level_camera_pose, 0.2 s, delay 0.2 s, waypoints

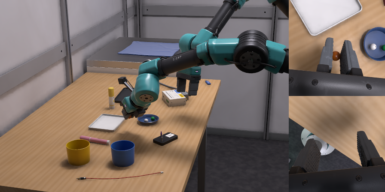R 158 602 1724, -11 98 -17, -53 8 84, 66. L -76 645 1600, -39 71 58, 83 0 56, 16. Camera 723, -1 34 94, 100 2 0
R540650681489598483447508584066 L481661650461571558583500556016

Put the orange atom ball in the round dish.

R539651681489598483447508584066 L487662660471571563591500542000
